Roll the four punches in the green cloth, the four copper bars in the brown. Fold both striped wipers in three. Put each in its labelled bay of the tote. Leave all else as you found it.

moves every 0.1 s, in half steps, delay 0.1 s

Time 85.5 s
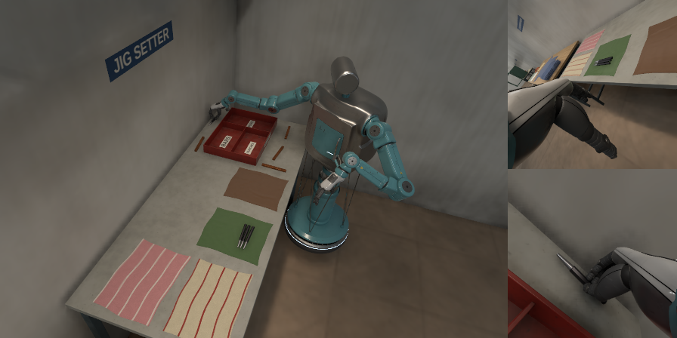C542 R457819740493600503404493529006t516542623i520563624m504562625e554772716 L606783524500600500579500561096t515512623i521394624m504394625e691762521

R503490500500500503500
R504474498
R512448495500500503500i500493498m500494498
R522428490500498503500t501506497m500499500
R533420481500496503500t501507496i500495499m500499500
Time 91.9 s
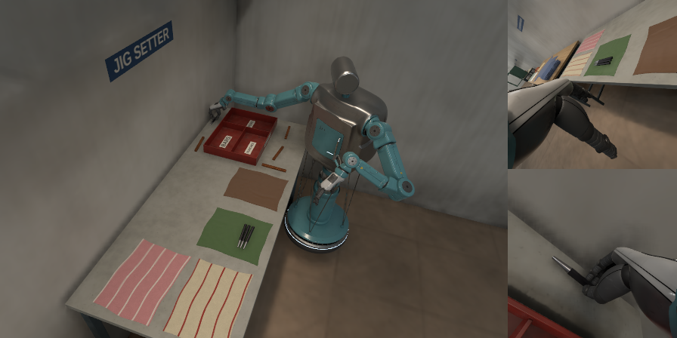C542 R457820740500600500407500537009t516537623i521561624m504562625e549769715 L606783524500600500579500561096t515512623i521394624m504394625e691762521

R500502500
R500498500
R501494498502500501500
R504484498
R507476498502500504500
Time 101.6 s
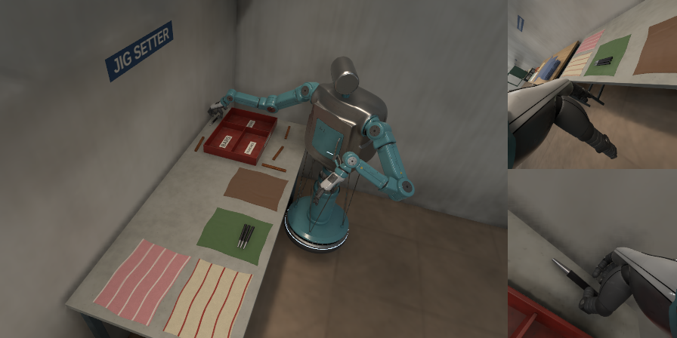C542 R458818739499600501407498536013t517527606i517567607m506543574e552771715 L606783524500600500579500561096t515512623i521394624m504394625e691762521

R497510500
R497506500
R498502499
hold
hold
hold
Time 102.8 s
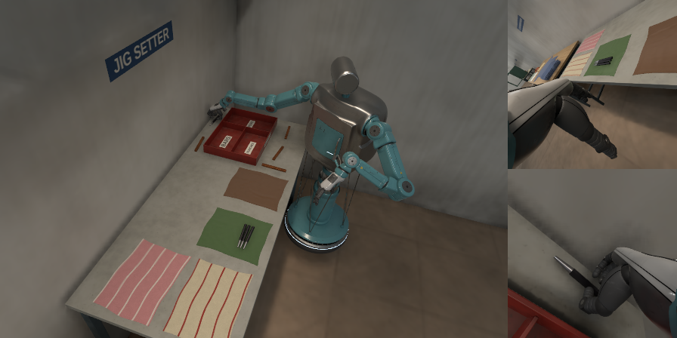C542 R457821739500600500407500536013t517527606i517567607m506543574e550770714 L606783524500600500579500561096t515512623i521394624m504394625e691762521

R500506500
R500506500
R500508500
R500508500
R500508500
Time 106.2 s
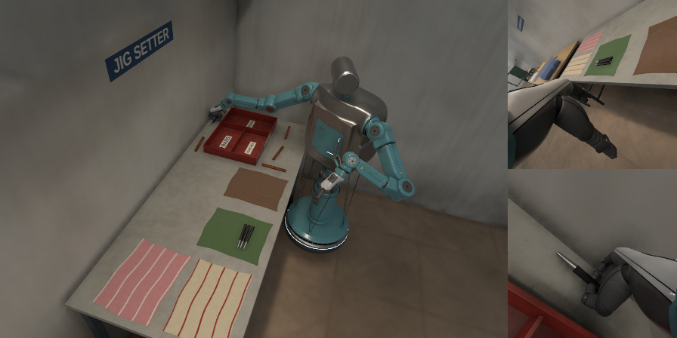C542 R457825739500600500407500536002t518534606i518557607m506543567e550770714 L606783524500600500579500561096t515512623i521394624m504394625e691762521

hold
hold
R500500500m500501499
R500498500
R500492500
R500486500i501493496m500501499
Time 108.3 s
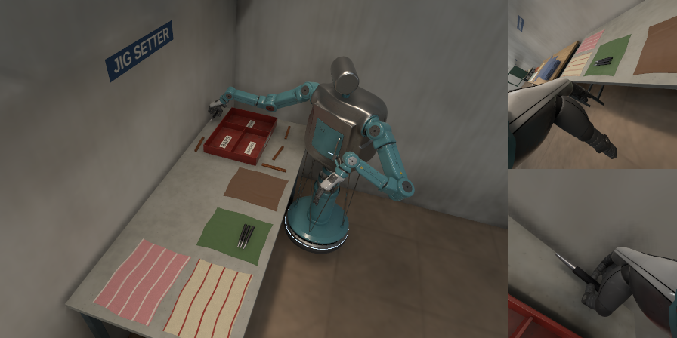C542 R457814739501600500407501536003t517534606i518558608m506545562e550769716 L606783524500600500579500561096t515512623i521394624m504394625e691762521

R511458494500498503500
R516444488500496503500
R527446475500494500500
R537460463500490500500
R539476452500488500500
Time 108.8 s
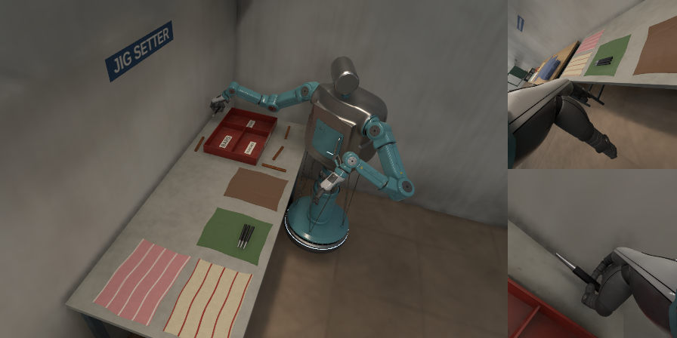C542 R462803735499600500406499533003t517534606i518558608m506545562e554771718 L606783524500600500579500561096t515512623i521394624m504394625e691762521

R537486445498486499500
R535490438498486499500
R534492437498486499500
R534496437498486499500
R531496437498486499500
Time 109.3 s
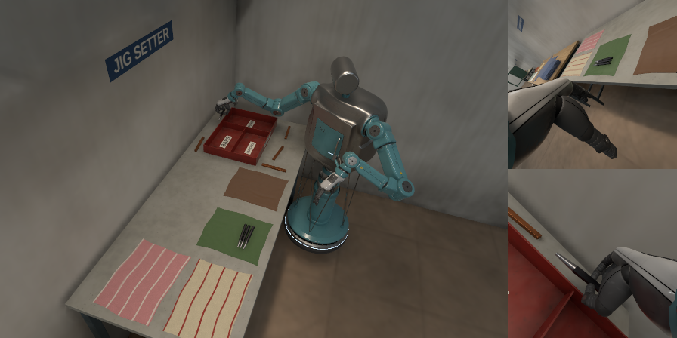C542 R471800721499600500402499522003t517534606i518558608m506545562e562778718 L606783524500600500579500561096t515512623i521394624m504394625e691762521

R530498436500486500500
R530498436500486500500
R530498436500486497500
R530498436498486499500
R530498436498486499500
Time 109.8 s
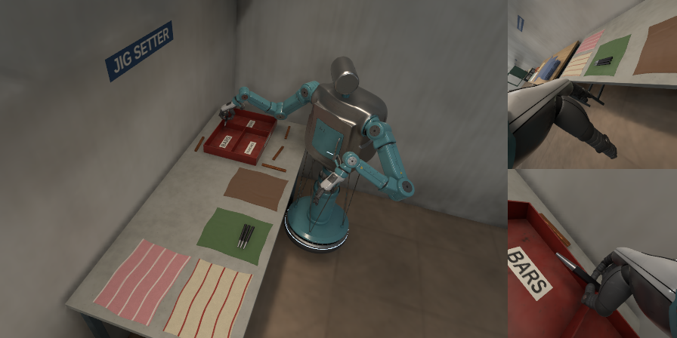C542 R479799704500600500400499509003t517534606i518558608m506545562e567783715 L606783524500600500579500561096t515512623i521394624m504394625e691762521

R530500436500486500500
R530498436500488500500
R528500434498488499500
R527500436498486499500
R525500434500486500500
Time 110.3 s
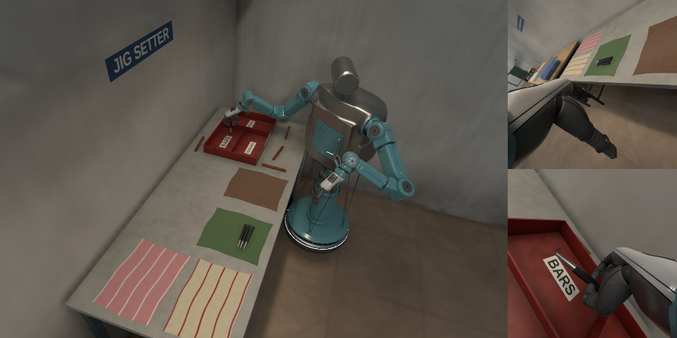C542 R487799687499600500400499497003t517534606i518558608m506545562e570787712 L606783524500600500579500561096t515512623i521394624m504394625e691762521

R525500434500488500500
R525500434500490500500
R524500433498488499500
R524500433498488499500
R524500433500488500500
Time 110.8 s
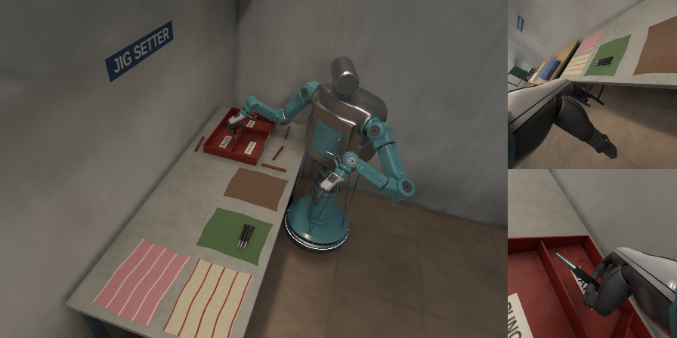C542 R493799670500600500401500486003t517534606i518558608m506545562e570789707 L606783524500600500579500561096t515512623i521394624m504394625e691762521

R524500433500488500500
R524500433498488499500
R525500434498490499500
R525502434500490500500
R525502434500488500500
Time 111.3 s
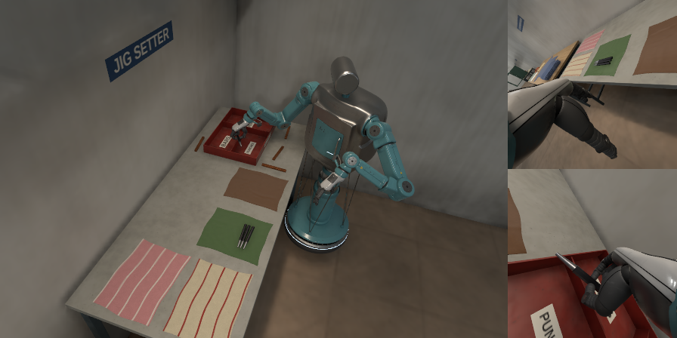C542 R500800653500600500403500477003t517534606i518558608m506545562e569791700 L606783524500600500579500561096t515512623i521394624m504394625e691762521

R525500434500488500500
R525500434498488499500
R527500436497490500500
R530502436499490502500
R530502436500490500500
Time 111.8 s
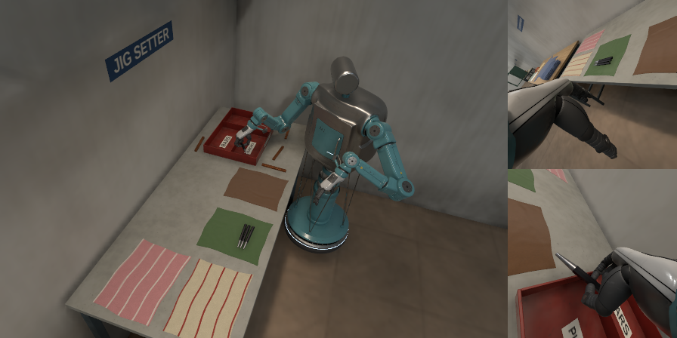C542 R507800636500600500406499467003t517534606i518558608m506545562e568792691 L606783524500600500579500561096t515512623i521394624m504394625e691762521

R530502436500488500500
R531502437500488500500
R531502437500490500500
R531504437498490499500
R533504438498490499500
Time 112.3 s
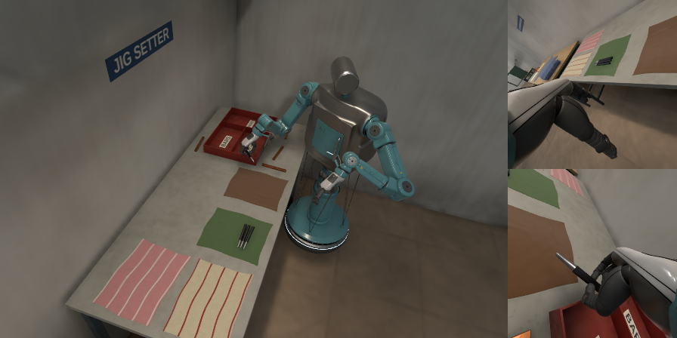C542 R515801619499600500409499458003t517534606i518558608m506545562e568793682 L606783524500600500579500561096t515512623i521394624m504394625e691762521

R534504437500490500500
R533504438500490500500
R533504438500490500500e490492475
R534506439500490500500e482490481
R534506439499490502500e478486483
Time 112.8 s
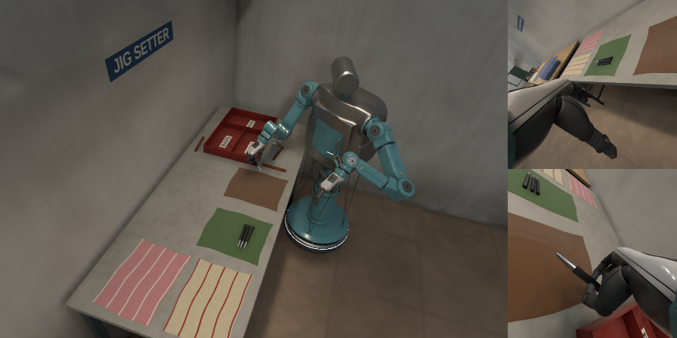C542 R523802603500600500413500450003t517534606i518558608m506545562e568793672 L606783524500600500579500561096t515512623i521394624m504394625e691762521

R535506438498490499500e483488477
R535506438498490499500e478484476
R537506439498490499500e473480476
R536506441500490500500e468476475
R533506444500492500500e470474474
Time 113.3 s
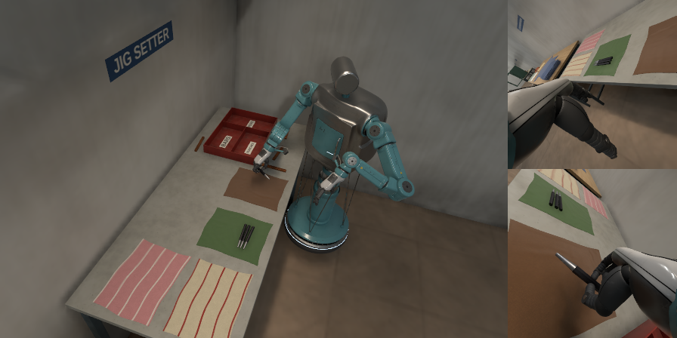C542 R533804587500600500418500443003t517534606i518558608m506545562e563789667 L606783524500600500579500561096t515512623i521394624m504394625e691762521

R527504457498494499500e479480479
R518502473498496499500e488488487
Re494494495
R501500496
hold
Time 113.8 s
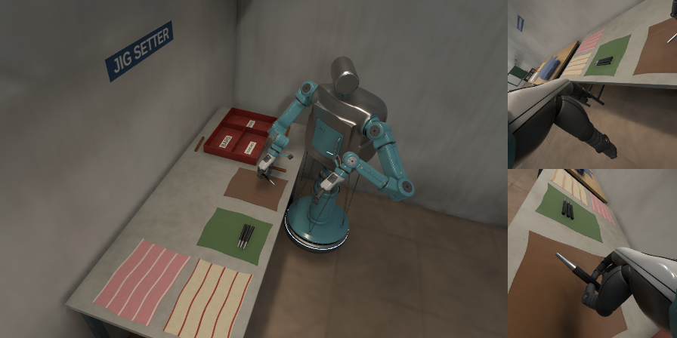C542 R537805579500600500420500440003t517534606i518558608m506545562e558785662 L606783524500600500579500561096t515512623i521394624m504394625e691762521

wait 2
B500501499
B502505496
B504511492
B506517488
B508522484
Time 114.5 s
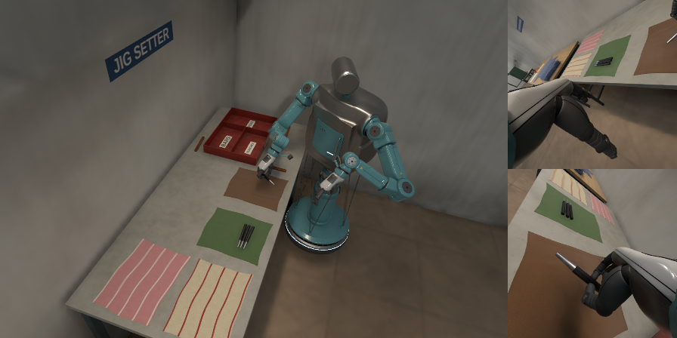C542 R537806578500600500420500441003t517534606i518558608m506545562e559785661 L606783523500600500580500560096t515512623i521394624m504394625e691762518

B510527479
B512532475
R501498498 B514537472
B516542469
B518546465
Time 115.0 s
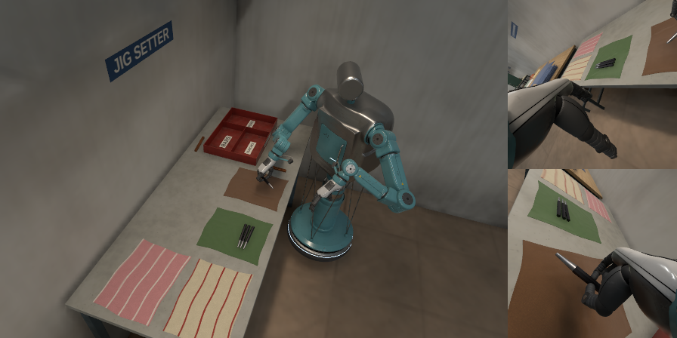C542 R537806571500600500415500447003t517534606i518558608m506545562e565785652 L600783511500600500585500553096t515512623i521394624m504394625e685762499

B519550462
B521553459
B522556457
B523559455
B525562453
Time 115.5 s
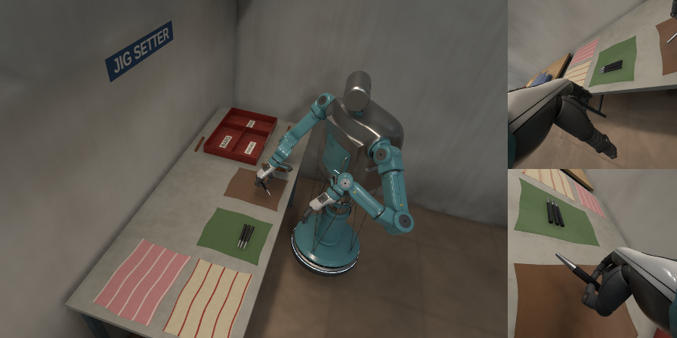C542 R535805560500600500408500461003t517534606i518558608m506545562e574785635 L588783490500600500592500540096t515512623i521394624m504394625e670762466

B526564451
B526566450
B526567449
B527567448
B528567448
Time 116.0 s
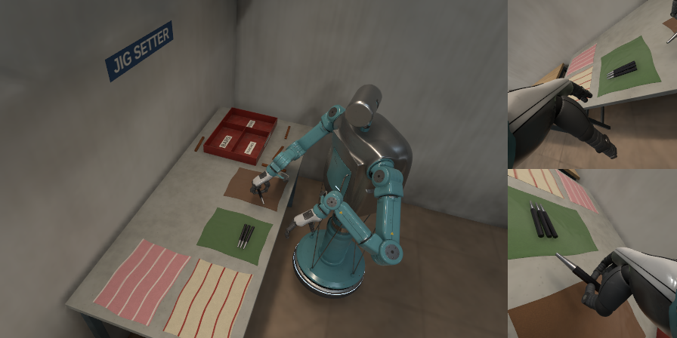C542 R529805546500600500402500478003t517534606i518558608m506545562e583785613 L569783467500600500598500522096t515512623i521394624m504394625e645762428

B528568448
B527567449
B526566450
B525564451
B525562452
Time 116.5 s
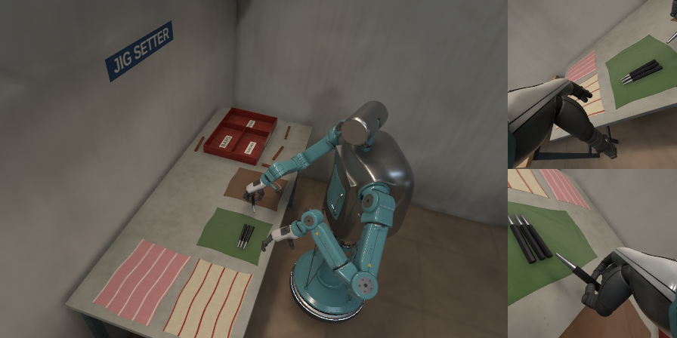C542 R521805532500600500400500498003t517534606i518558608m506545562e586785588 L545783448500600500600500502096t515512623i521394624m504394625e611762395

B524560454
B522557457
B521554459
B520550461
B518546464
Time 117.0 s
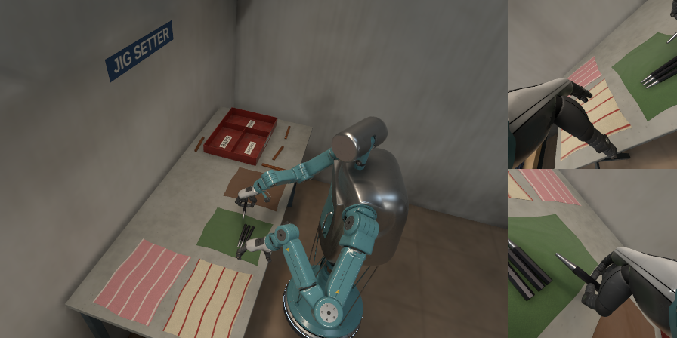C542 R512805522500600500401500515003t517534606i518558608m506545562e585785566 L520783435500600500599500485096t515512623i521394624m504394625e577762371

B516542468
B514538472
B512533475
Rt500504498i502492495 B510528479
B508523483
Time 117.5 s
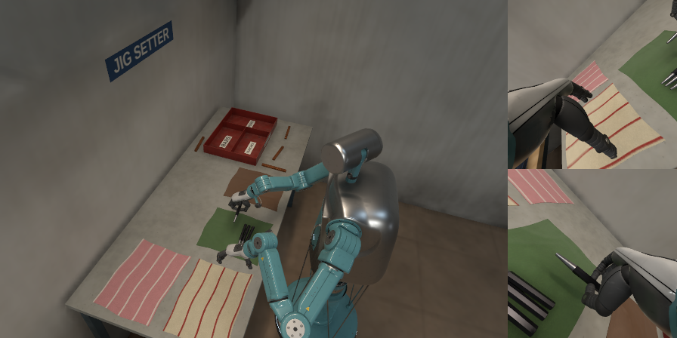C542 R504805516500600500404500527003t517534606i518558608m506545562e583785551 L502783429500600500596500473096t515512623i521394624m504394625e551762359

B506517487
B504511491
B502506495
hold
hold
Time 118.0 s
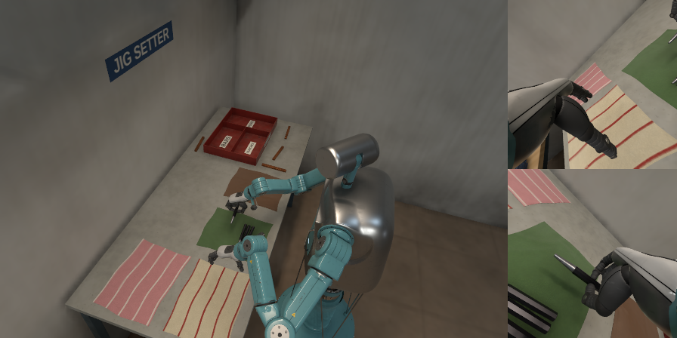C542 R501805515500600500405500531003t517534606i519557607m506545562e581785545 L496783427500600500595500469096t515512623i521394624m504394625e541762355

hold
hold
hold
R502500494
R508500488500502500500
R515500476e498500499
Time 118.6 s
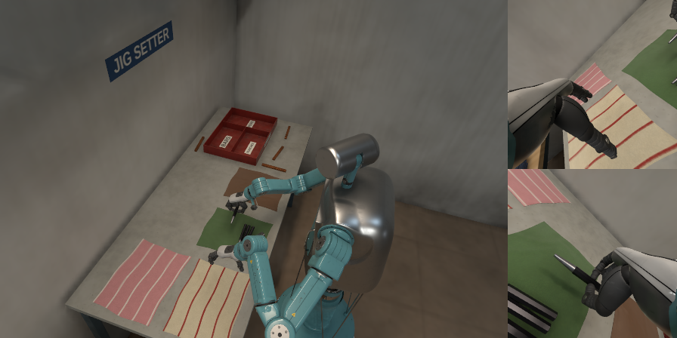C542 R502805514500600500405500531003t517534606i519557607m506545562e581785545 L496783427500600500595500469096t515512623i521394624m504394625e541762355

R520502467500504500500e496496502
R523504464500504500500e497500495
R524508463500504500500e502508483
R524512463500504500500e506512478
R524514463498504499500e506512478
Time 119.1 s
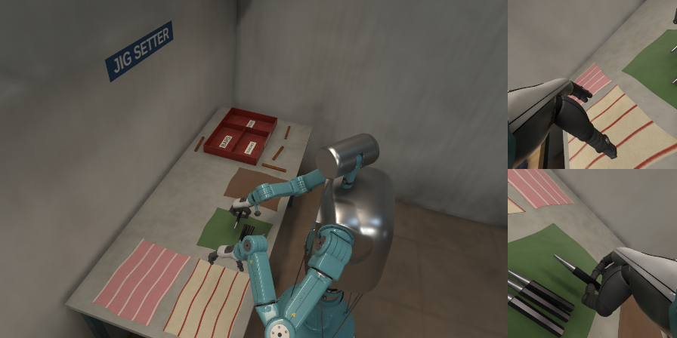C542 R507807506500600500406499534003t517534606i519557607m506545562e581785543 L496783427500600500595500469096t515512623i521394624m504394625e541762355

R523516464498504499500
R522520466
R523522467501502498500
R522524469
R519530475500502500500
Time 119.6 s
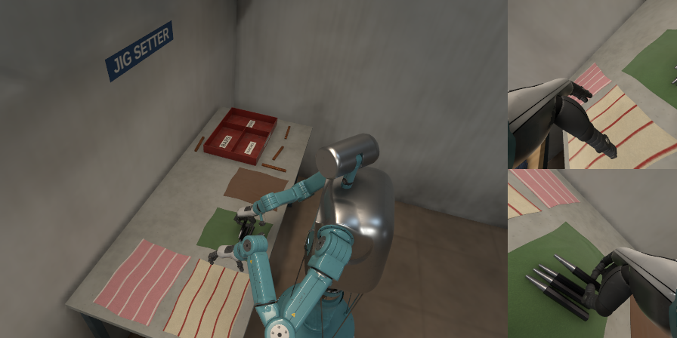C542 R513811497500600500407500537003t517534606i519557607m506545562e584789538 L496783427500600500595500469096t515512623i521394624m504394625e541762355

R516532479t501505498i500493497
R512528486500502500500
R507518492
hold
hold
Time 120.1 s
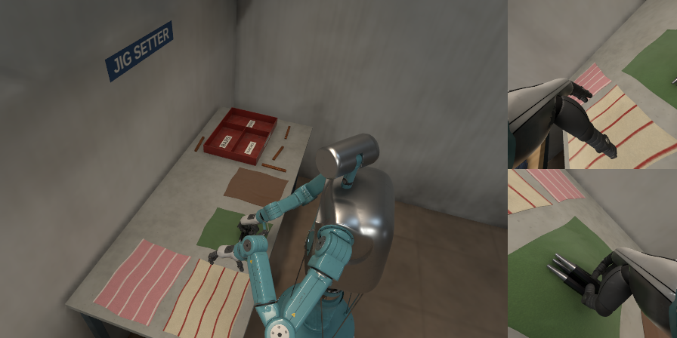C542 R516818493500600500408500538003t517534607i518557608m506545562e587791535 L496783427500600500595500469096t515512623i521394624m504394625e541762355

hold
R500500500
R500502500
R500504500
R500504500
hold
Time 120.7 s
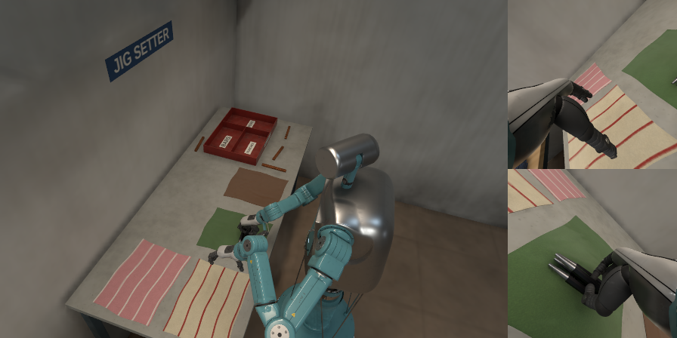C542 R516819492500600500408500538003t517534607i518557608m506545562e587792535 L496783427500600500595500469096t515512623i521394624m504394625e541762355

R500502500
R500504500
R500504500
R500504500
hold
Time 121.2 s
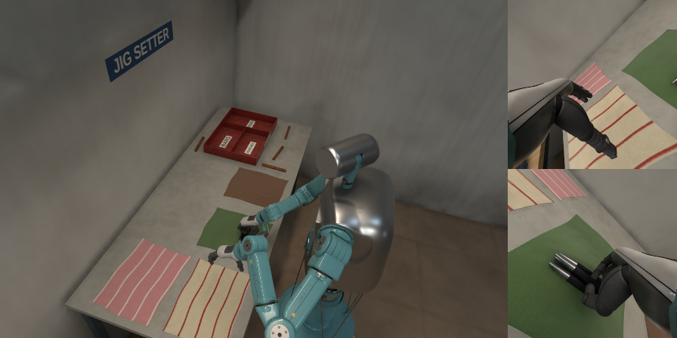C542 R517820492500600500408500538003t517534607i518557608m506545562e588792535 L496783427500600500595500469096t515512623i521394624m504394625e541762355

R500502500
hold
hold
Rt501504498i501495497
Rt500501499i500498499
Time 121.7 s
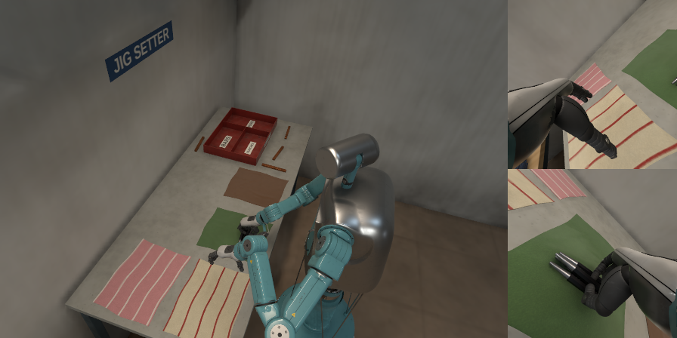C542 R516821493500600500408500538003t517534607i518557608m506545562e588792535 L496783427500600500595500469096t515512623i521394624m504394625e541762355

Rt500499500i500501500
Rt500498500i500501500
R500502500t500498500i500502500
Rt500497500i500502500
Rt500495501i499506500m500499502
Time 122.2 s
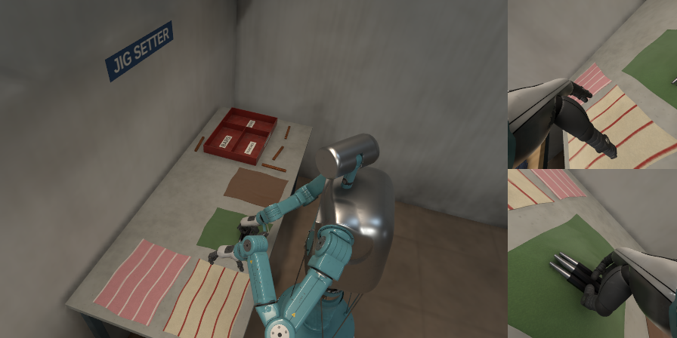C542 R517821492500600500408500538006t517532607i518559608m506545562e588792535 L496783427500600500595500469096t515512623i521394624m504394625e541762355

Ri499507500m500499505
Rt500497500i499506500m500500506
Ri499504500m500500506
Rm500500506
Ri500501501m500499505
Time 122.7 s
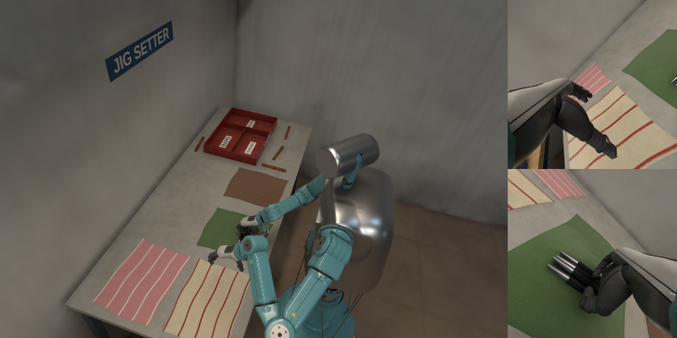C542 R517821492500600500408500538013t517527607i517566607m506544569e588792535 L496783427500600500595500469096t515512623i521394624m504394625e541762355

Ri500500501
Ri500499501
Rt500501500m500500501
Rt500502500i500499501
Ri500499501
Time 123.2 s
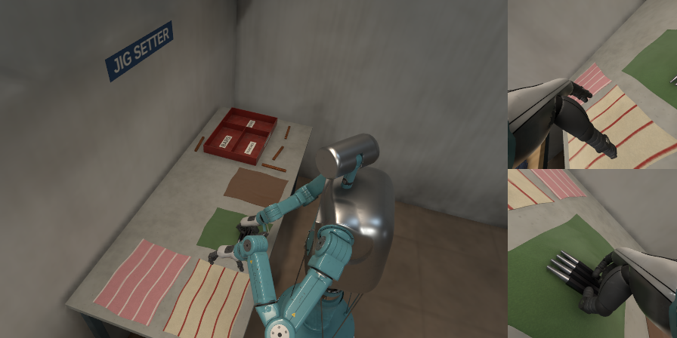C542 R516821492500600500408500538013t517527607i517566608m506543574e588792535 L496783427500600500595500469096t515512623i521394624m504394625e541762355

Rt500502500
R500500500t500501499i500498499 L502502501t500498501i500502501m500501500
R500494500t500501500i500499500 L505506507t500493502i500505501m500503500
R501486498t500499500i500501500 L512514513500502500500t500496501i500504501m500505500
R503474500499498502500 L520522523500504500500t500497500i500503500m500505500
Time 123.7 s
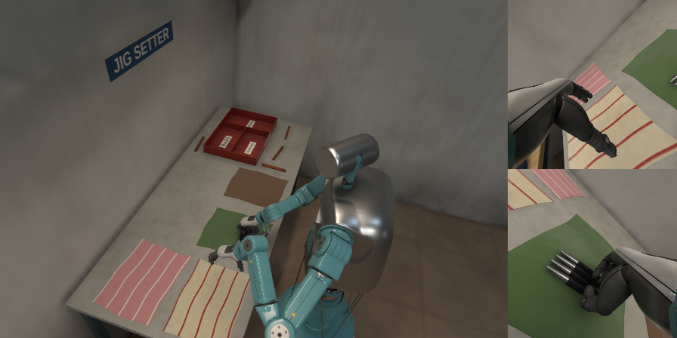C542 R517820493500600500408500538010t518529606i518564607m506543574e588792535 L496783428500600500595500469096t515510624i521397625m504395625e541762355

R503470503t500498500i500502500 L526526531500506500500t500490502i500506502
R506474505500496500500 L526528534500506500500t500498500i500502500m500502500
R508480507t500498500 L525526535500504500500t500496500i500504500m500505500
R509482508501496498500 L525526535500504500500i500501499m500505500
R511482509500496500500i500501500e498494517 L527524536500504500500t500493499i500506499m500509500
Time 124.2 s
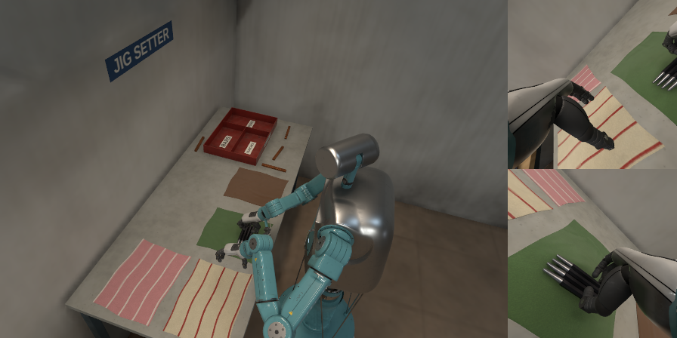C542 R518814493500600500407500536013t518527606i518567608m506543574e587791536 L502790435500600500594500465085t515502625i521403626m504401625e541768360

R514484512500494500500 L527524536500504500500t500497499i500503499m500505500
R515486516500494500500t499499500i499502500 L525524538500504500500t500493500i500507500m500509500
R517486517500494500500 L524524537500504500500i500505500m500505500
R520488520500494500500t500498500 L524522537500504500500t500494500i500510500m500505500
R521490521500492500500 L525520538500504500500i500505500m500505500
